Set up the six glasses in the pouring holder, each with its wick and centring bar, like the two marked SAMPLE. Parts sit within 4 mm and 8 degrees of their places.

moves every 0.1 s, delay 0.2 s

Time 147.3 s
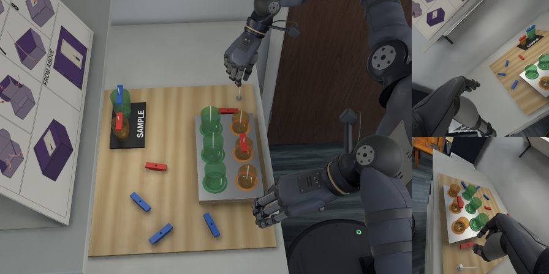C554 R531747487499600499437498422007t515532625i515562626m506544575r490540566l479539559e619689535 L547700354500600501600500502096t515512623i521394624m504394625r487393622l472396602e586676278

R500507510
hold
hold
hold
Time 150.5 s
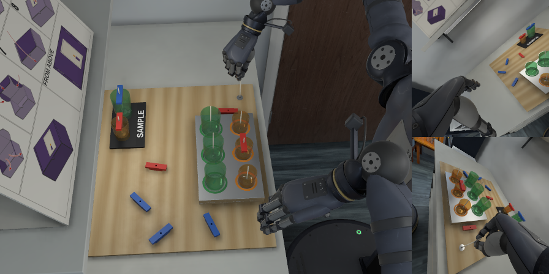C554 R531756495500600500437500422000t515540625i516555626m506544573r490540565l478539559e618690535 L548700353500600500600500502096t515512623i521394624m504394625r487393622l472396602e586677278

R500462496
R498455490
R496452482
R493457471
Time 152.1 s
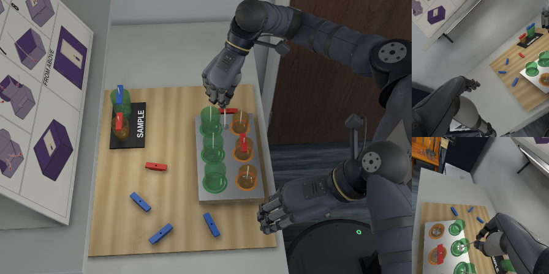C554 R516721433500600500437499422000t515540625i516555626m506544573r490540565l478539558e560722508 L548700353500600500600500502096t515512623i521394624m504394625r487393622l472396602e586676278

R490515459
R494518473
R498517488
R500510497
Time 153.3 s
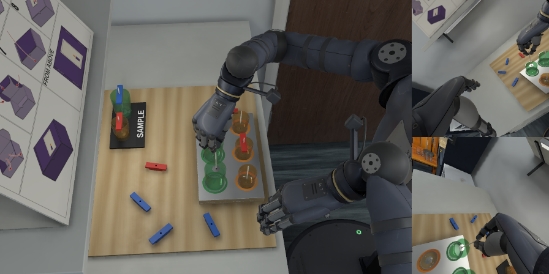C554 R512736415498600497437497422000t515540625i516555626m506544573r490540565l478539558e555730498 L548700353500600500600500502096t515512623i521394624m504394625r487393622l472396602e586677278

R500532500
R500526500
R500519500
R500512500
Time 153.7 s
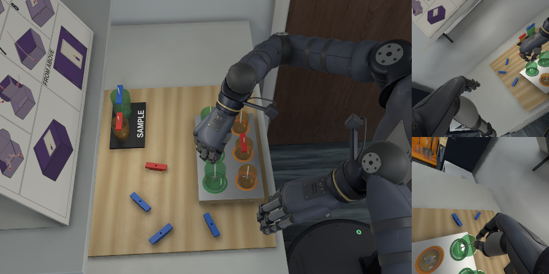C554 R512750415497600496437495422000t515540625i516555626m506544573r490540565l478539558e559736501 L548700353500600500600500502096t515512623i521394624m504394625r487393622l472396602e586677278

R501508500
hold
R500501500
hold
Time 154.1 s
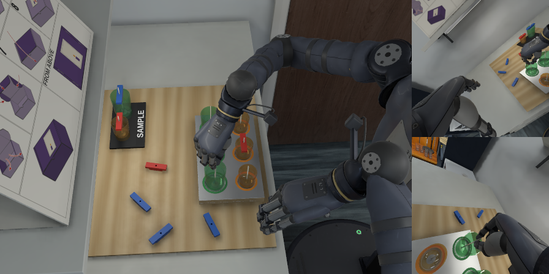C554 R512753415497600496437495422000t515540625i516555626m506544573r490540565l478539558e561738501 L548700353500600500600500502096t515512623i521394624m504394625r487393622l472396602e586677278

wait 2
Rt500501500i500499500
Rt500499500i500501500
Rt500498500i500502500
Rt500496500i500504500
Rt500495500i499505500
Rt500493500i499505500m500500501r500500501l500500501
hold
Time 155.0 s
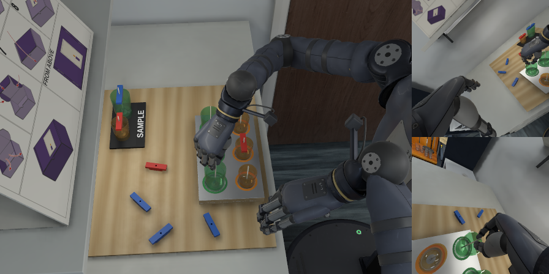C554 R512753415497600496437495422000t515536625i516559626m506544573r490540565l478539558e561738501 L548700353500600500600500502096t515512623i521394624m504394625r487393622l472396602e586677278

hold
hold
R500498500
R499491500m500500501l501500500
R497484501500499500500
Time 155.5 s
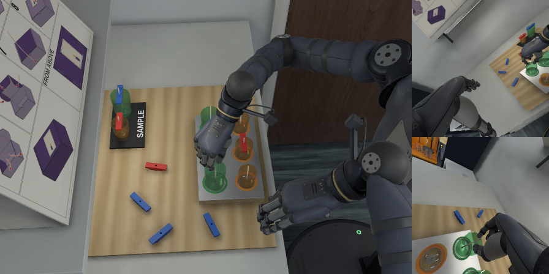C554 R512753415497600496437495422007t515531625i516562626m507544574r490540566l478539559e561738501 L548700353500600500600500502096t515512623i521394624m504394625r487393622l472396602e586677278

R489483504500495500500
R479487508500492500500
R468501512501489499500
R460515514501486499500
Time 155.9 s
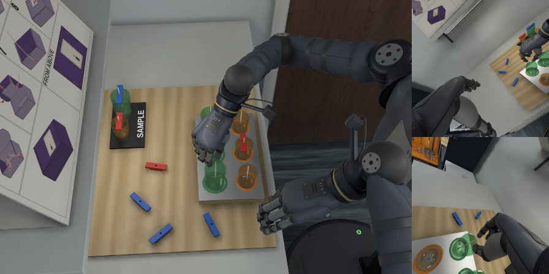C554 R508747416497600496441495419007t515531625i515562626m507544575r490540566l479539559e558734500 L548700353500600500600500502096t515512623i521394624m504394625r487393622l472396602e586677278

R457524514501484500500
R458529514501484500500
R460532514502485500500
R461532514502486500500
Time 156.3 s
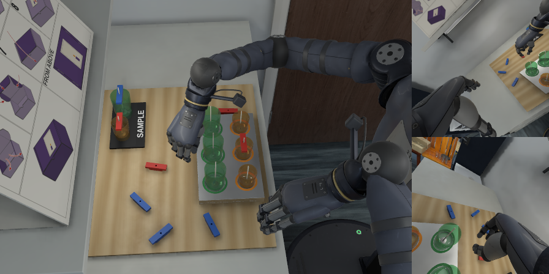C554 R491754422499600497459497409007t515531625i515562626m507544575r490540566l479539559e554734494 L548700353500600500600500502096t515512623i521394624m504394625r487393622l472396602e586677278

R464531514501487501500
R468530512501488501500
R477524509502492501500
R487516505501495501500
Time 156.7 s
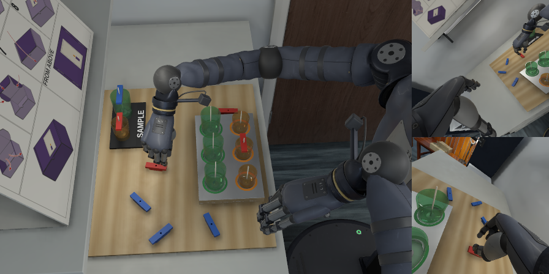C554 R475768428500600499479499402007t515531625i515562626m507544575r490540566l479539559e547733481 L548700353500600500600500502096t515512623i521394624m504394625r487393622l472396602e586677278

R495509503
hold
hold
hold
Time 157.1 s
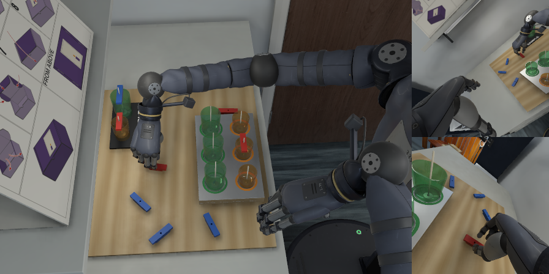C554 R470774429500600499486499401007t515531625i515562626m507544575r490540566l479539559e545732477 L548700353500600500600500502096t515512623i521394624m504394625r487393622l472396602e586677278

R500506501501500500500t500497500i500503500
R500511501t500492500i499509500
R500513500
R500510500
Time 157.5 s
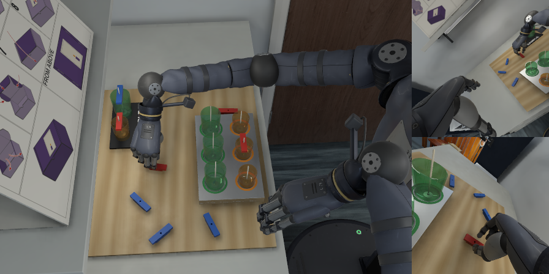C554 R470776430500600500486500401009t515530625i516563626m507544575r490540566l479539559e545733476 L548700353500600500600500502096t515512623i521394624m504394625r487393622l472396602e586677278

R500506500i500502500
hold
Rt500499500
hold
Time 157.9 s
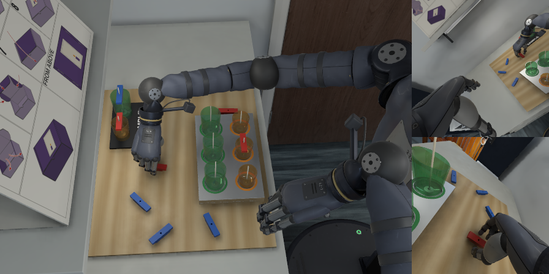C554 R470779430500600500486500401019t515523625i515571626m507544575r490540566l479539559e545734476 L548700353500600500600500502096t515512623i521394624m504394625r487393622l472396602e586677278

Rt500506500i500494500
Rt500513500i501487500
Rt500513500i501487500
Rt500504499i500495499m500499499
Rt501508497i501492497m500499497r500501498l500500498
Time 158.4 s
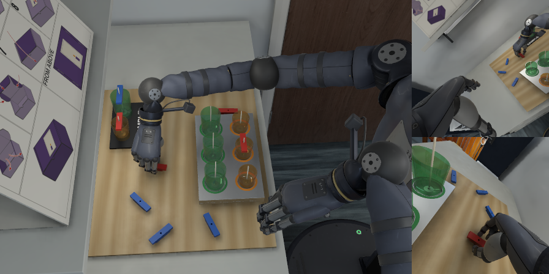C554 R470779430500600500486500401005t515532625i516561626m507544575r490540566l479539559e545734476 L548700353500600500600500502096t515512623i521394624m504394625r487393622l472396602e586677278

Rt501509497i501491497r500500497
R500498501500501500500m500500497l501500497
R501490500500503500500m500500497r500500497
R504481499500506500500m500500497r500500497l501501497
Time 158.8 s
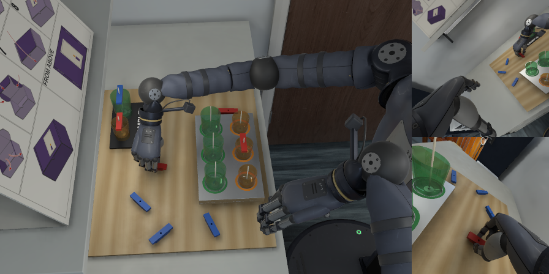C554 R470779430500600500485500401003t515533624i516560626m507543572r490540563l479539557e545734476 L548700353500600500600500502096t515512623i521394624m504394625r487393622l472396602e586677278

R512471497500511500500m500500497
R520464496500516500500m500500497r500500497l500500498
R527462495500518500500m500500497l500500498e516498535
R533465493500519500500
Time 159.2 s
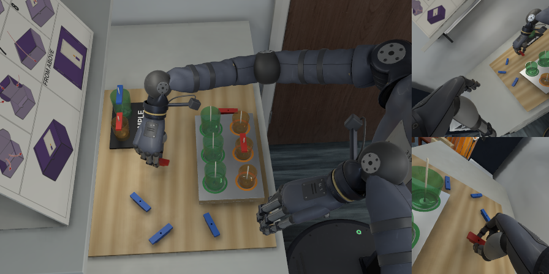C554 R475768429500600501470501405003t515533624i516560626m507544568r490540560l479540554e549734485 L548700353500600500600500502096t515512623i521394624m504394625r487393622l472396602e586677278

R537468491499519500500m500500497r500501498l500501498
R538469490499519499500
R540471490500519499500
R541473490500519499500m500501498r499501499l500501499
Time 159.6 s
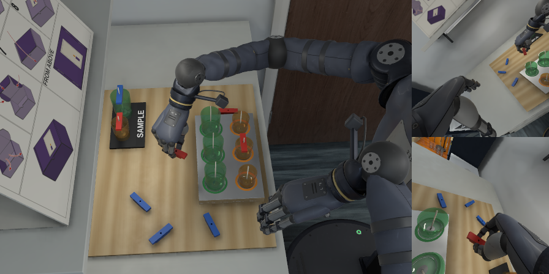C554 R490753426499600501444500417004t515533624i516560626m507544565r491541558l479541552e555733498 L548700353500600500600500502096t515512623i521394624m504394625r487393622l472396602e586677278

R542475490499519499500
R541477491499519500500
R540480491500519500500r500501499
R538484491500519499500
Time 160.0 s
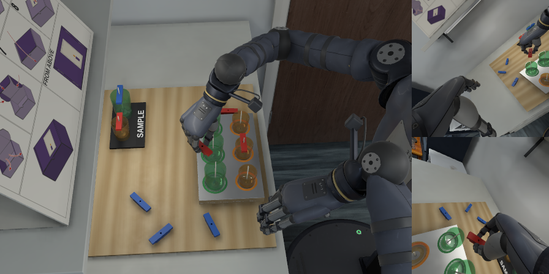C554 R508742422499600500423500436004t515533624i516560626m507545563r490541557l478541551e557730502 L548700353500600500600500502096t515512623i521394624m504394625r487393622l472396602e586677278

R536490491500519499500
R533496492500519499500
R529503492500519499500e489491490
R525511493500519499500e490484494
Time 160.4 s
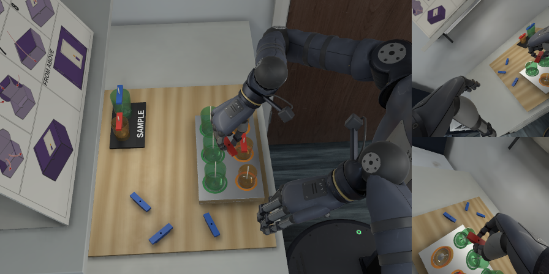C554 R523738418499600500408499461004t515533624i516560626m507545563r490542556l478542551e554729499 L548700353500600500600500502096t515512623i521394624m504394625r487393622l472396602e586677278

R520521495500518499500e493488496
R514528497500517499500e495493496
R508528499500513500500e497494498
R503522499500508500500e498495500
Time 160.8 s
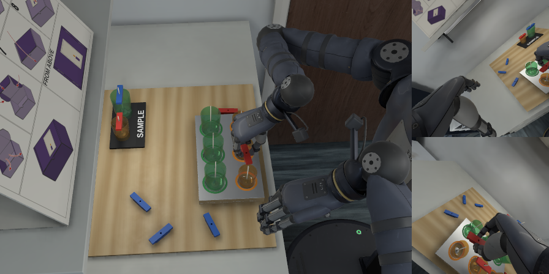C554 R532746416500600500401500487004t515533624i516560626m507545563r490542556l478542551e551724496 L548699353500600500600500502096t515512623i521394624m504394625r487393622l472396602e586676278

R501512500e499496501
hold
hold
hold
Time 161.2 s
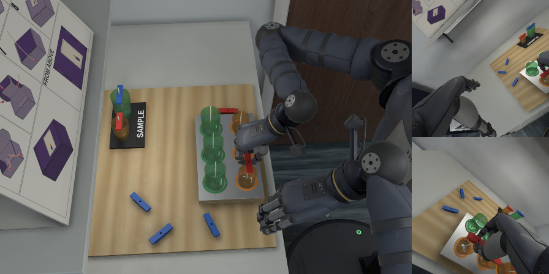C554 R533752416500600500400500494004t515533624i516560626m507545563r490542556l478542551e551722496 L548700353500600500600500502096t515512623i521394624m504394625r487393622l472396602e586677278

R500507500500501500500
R500514500500501501500
R501519500
R501519500
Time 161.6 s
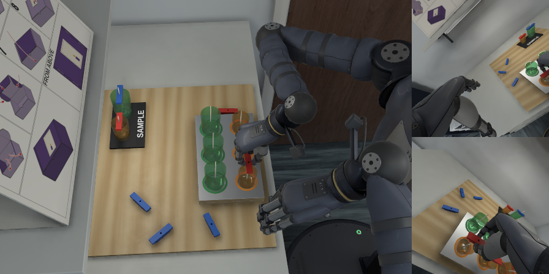C554 R533755416499600500400499495004t515533624i516560626m507545563r490542556l478542551e551724496 L548700353500600500600500502096t515512623i521394624m504394625r487393622l472396602e586677278

R500515500
R500509500
R500505499
hold
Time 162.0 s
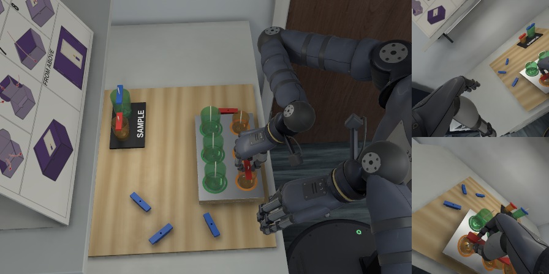C554 R533761416499600500400499495004t515533624i516560626m507545563r490542556l478542551e553727497 L548700353500600500600500502096t515512623i521394624m504394625r487393622l472396602e586677278

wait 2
Rt500504499i501496499
R500499500t501500500i500499500
Rt500498500i500502500
R500498500t500497500i499503500
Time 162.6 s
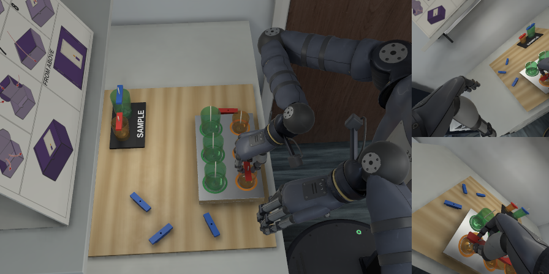C554 R533762416499600500400499495004t515533624i516560626m507545563r490542556l478542551e553727497 L548700353500600500600500502096t515512623i521394624m504394625r487393622l472396602e586677278

R500491500t500496500i500504500
R500484499t500493500i500508500m500500502r500499502l500499501
R496476494499498500500t500493500i500508500m500497504l500499504
R491473489500496500500m500499507r500499506l500499503
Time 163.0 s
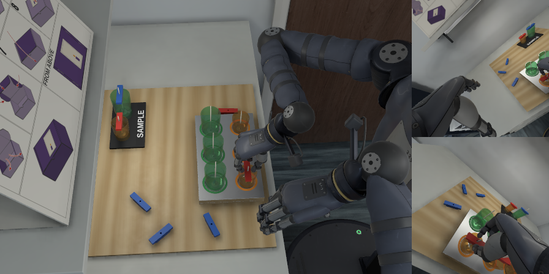C554 R533759416499600500400499495010t515529624i515564626m507545563r490542556l478542551e552726496 L548700353500600500600500502096t515512623i521394624m504394625r487393622l472396602e586677278

R485484480500493500500m499500506r500499504l501499506
R479499472500490500500m499501506e490496484
R475513468500488500500m500500505r500500502
R474523467500487500500m500500502r500500502l500500502
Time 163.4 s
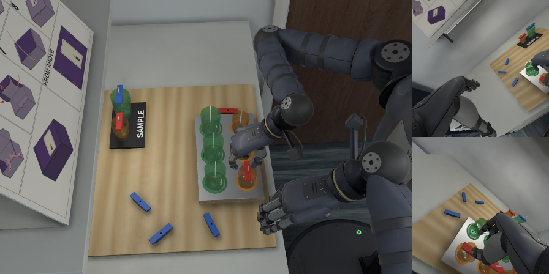C554 R528751409499600500401499487019t515523624i515571626m506543570r490540562l479540556e547722490 L548699353500600500600500502096t515512623i521394624m504394625r487393622l472396602e586677278

R475530468500487500500m500500502r500500502
R475532469500488500500r500500502l500499501
R477531471499489500500r500500502
R480529474499490501500r500500502
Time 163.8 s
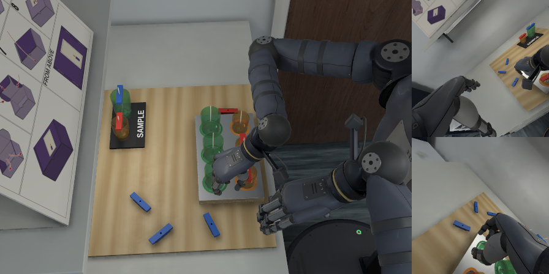C554 R517761395500600501405500468019t515523624i515571626m506543573r490540564l478540559e545727482 L548700353500600500600500502096t515512623i521394624m504394625r487393622l472396602e586677278

R487524482500493501500
R493518490500496501500
R497509496e500502498
R499503499e499498500
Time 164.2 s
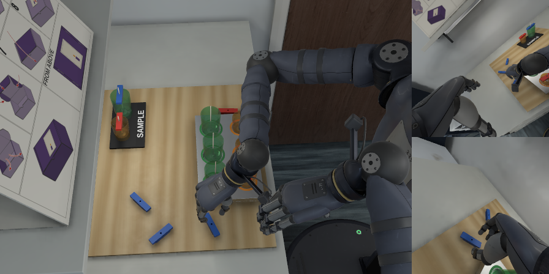C554 R510772385500600501410500457019t515523624i515571626m506543574r490540566l479539560e544731476 L548700353500600500600500502096t515512623i521394624m504394625r487393622l472396602e586677278

hold
hold
R501505500t500504500i500494499
R501511500499499499500t500505500i500493499
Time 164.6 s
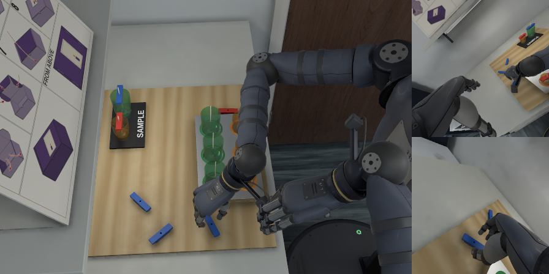C554 R509774385500600500410500456019t515523624i515571626m506543574r490540566l479539560e544731476 L548700353500600500600500502096t515512623i521394624m504394625r487393622l472396602e586677278

R501514500
R501512501t500504500i500496500
R501507500t500504500i500496500
Rt500504500
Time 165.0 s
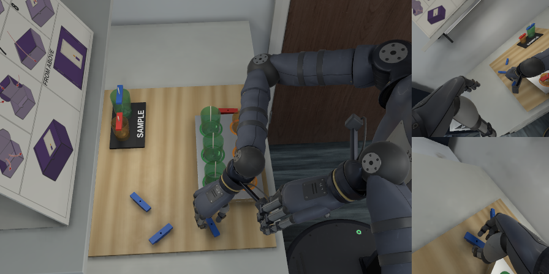C554 R510778385501600500411500455011t515528624i515565625m506543574r490540566l479539560e545733477 L548700353500600500600500502096t515512623i521394624m504394625r487393622l472396602e586677278

Rt500504500i500496500
Rt500504500i500496500
Rt500504500i500496500
Rt500503499i500498499
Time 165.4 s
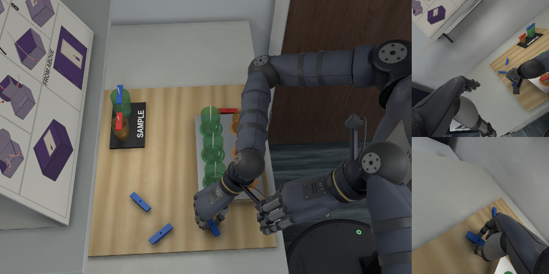C554 R510780385500600499411500455006t515532624i515561625m506543574r490540566l479539560e545734477 L548700353500600500600500502096t515512623i521394624m504394625r487393622l472396602e586677278

Rt501507498i501494498m500500498r500500498l500501499
Rt501511496i502490496m500500497r500500497l501500497
R500498500i502489496l501501497
R500492500t501511497m500500497r500500497
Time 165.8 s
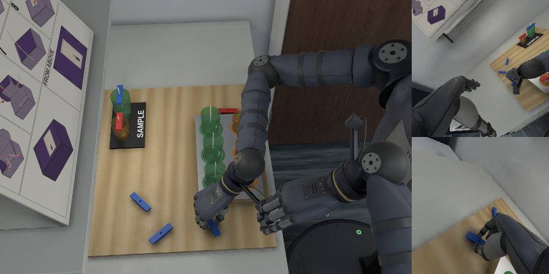C554 R510780385500600499411500455003t515534624i516560625m506543573r490540564l479539558e545734477 L548700353500600500600500502096t515512623i521394624m504394625r487393622l472396602e586677278

R500483501m500500497r500500497l501501497
R500471502500501500500m500500497
R500460505500502500500m500500497r500500497l500500498
R501455510500504500500m500500497r500500497l500500498e494475505
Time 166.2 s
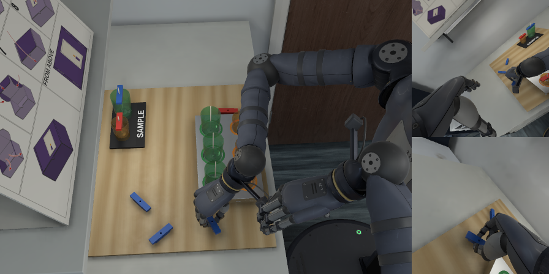C554 R510772385500600499410500456003t515533624i516560625m506544569r490540561l479540555e544731477 L548700353500600500600500502096t515512623i521394624m504394625r487393622l472396602e586677278

R501454516501507500500
R502457524501510500500m500500497r500501498l500501498
R502462531500512500500
R502469538500514500500
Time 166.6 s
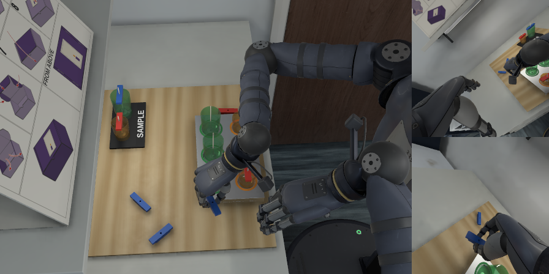C554 R510753392500600500406500465003t515534624i516560625m506544566r491540558l479540553e543721480 L548700353500600500600500502096t515512623i521394624m504394625r487393622l472396602e586677278

R503475541500515500500m500501498r499501499l500501499
R503484538500515500500
R502492532501513500500
R501502521501508499500r500501499
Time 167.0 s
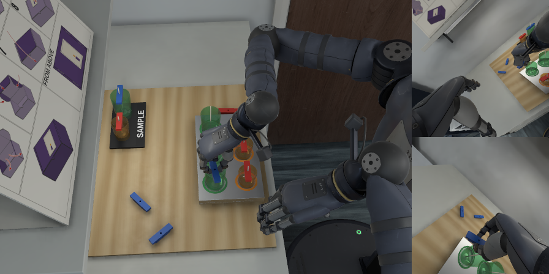C554 R511742408499600499401499486004t515534624i516560625m507545564r490541557l478542552e546716490 L548700353500600500600500502096t515512623i521394624m504394625r487393622l472396602e586677278

R500508510501504499500e504500508
R500507503
R500503501
hold
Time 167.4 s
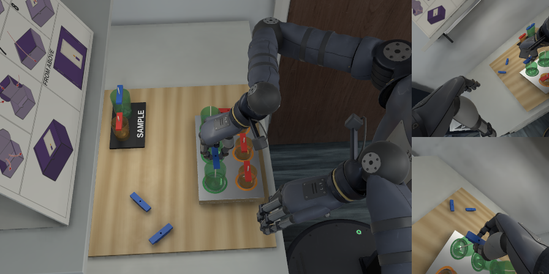C554 R512744414500600500400500494004t515534624i516560625m507545563r490542556l478542551e548716494 L548700353500600500600500502096t515512623i521394624m504394625r487393622l472396602e586677278

hold
R500506500499501503500
R501513500499503506500
R502517500
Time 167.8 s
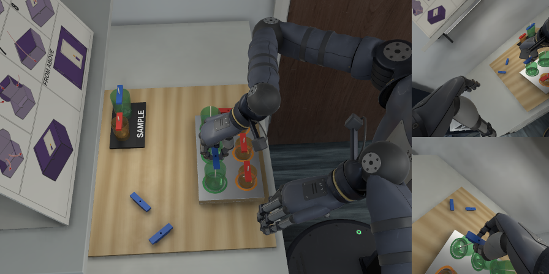C554 R511745414499600500400499495004t515534624i516560625m507545563r490542556l478542551e548717494 L548700353500600500600500502096t515512623i521394624m504394625r487393622l472396602e586677278

R501518500
R500518500
R499516500500500501500
R500513500
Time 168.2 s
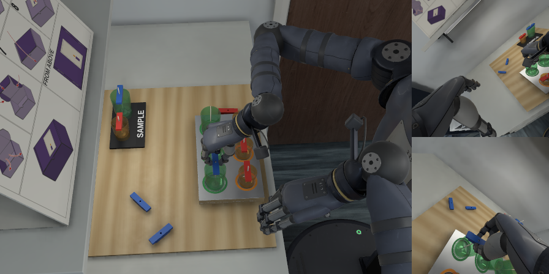C554 R512753415495600500400495497004t515534624i516560625m507545563r490542556l478542551e550721495 L548700353500600500600500502096t515512623i521394624m504394625r487393622l472396602e586677278

R500509500
hold
hold
hold
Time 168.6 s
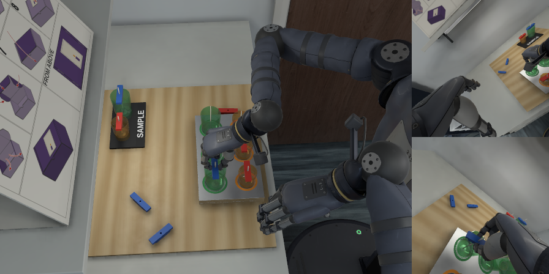C554 R511757415494600500400494497004t515534624i516560625m507545563r490542556l478542551e550723495 L548700353500600500600500502096t515512623i521394624m504394625r487393622l472396602e586677278

Rt501506499i501495499
R500499500t500501500i500499500
Rt500499500i500502500
R500498500t500497500i500502500
R501492500t500497500i500503500
R500482500i500502500
R496470499500498500500t500498500m500499503r500498502l500499501e495483498
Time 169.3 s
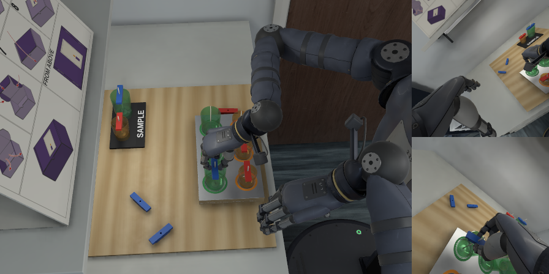C554 R511756415494600500400494497007t515531625i516562625m507545563r490542556l478542551e550723495 L548700353500600500600500502096t515512623i521394624m504394625r487393622l472396602e586677278

R491462497500496499500i499501500m500500504r500498506l500500503e493478496
R484466495500492499500m500497506l500499503e494480495
R475477494500489499500m500499507l501497504
R467494492500486499500m500500504r500500502l501498505
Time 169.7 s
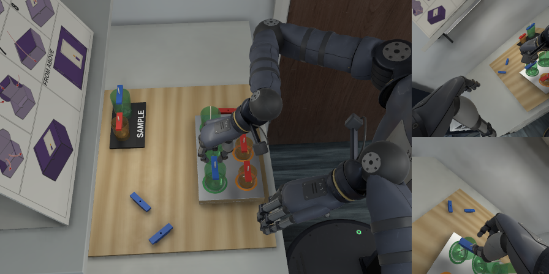C554 R509743414495600499400495492010t515529625i516564625m507544566r490540560l478541553e548715494 L548700353500600500600500502096t515512623i521394624m504394625r487393622l472396602e586677278

R462510491500483499500m500501504r500500502
R460522490500482499500r500500502
R460530490500482500500r500500502l500500502
R461534490500483500500m500500502r500500502
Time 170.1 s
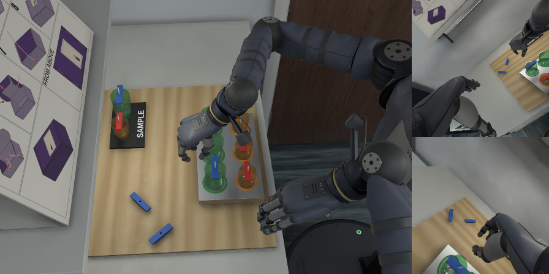C554 R494742410497600499405497470010t515529625i515565625m507543572r490540563l479539558e546716491 L548700353500600500600500502096t515512623i521394624m504394625r487393622l472396602e586677278

R462536490501483500500r500500502
R462537490501483500500
R463537490500483500500
R466536491500485500500
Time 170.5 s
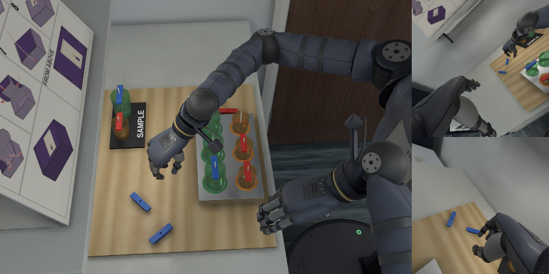C554 R478756405499600500415499447010t515529625i515565625m507543574r490540566l479539560e544722483 L548700353500600500600500502096t515512623i521394624m504394625r487393622l472396602e586677278

R470534492501487500500
R479527494501490500500
R488518496500494500500
R495510499
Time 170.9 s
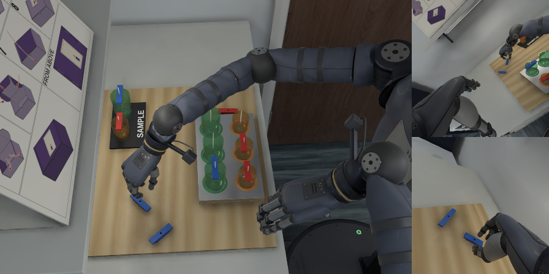C554 R464771402500600500429500430010t515529625i515565625m507543574r490540566l479539560e541726469 L548700353500600500600500502096t515512623i521394624m504394625r487393622l472396602e586677278

R499504500500499501500
hold
hold
R501506500t500496500i500504500
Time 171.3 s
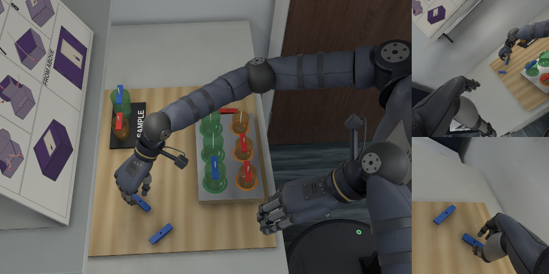C554 R461774401500600500432500427010t515529625i515565625m507543574r490540566l479539560e541727467 L548700353500600500600500502096t515512623i521394624m504394625r487393622l472396602e586677278

R501512500t500494500i500506500
R501513500
R500510500e500501499
R500506500
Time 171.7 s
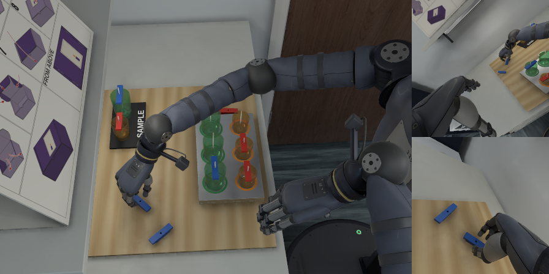C554 R462777401500600500432500427016t515525625i515569625m507543574r490540566l479539560e541728467 L548700353500600500600500502096t515512623i521394624m504394625r487393622l472396602e586677278

hold
hold
Rt500510500i500492500
Rt500513500i500488500
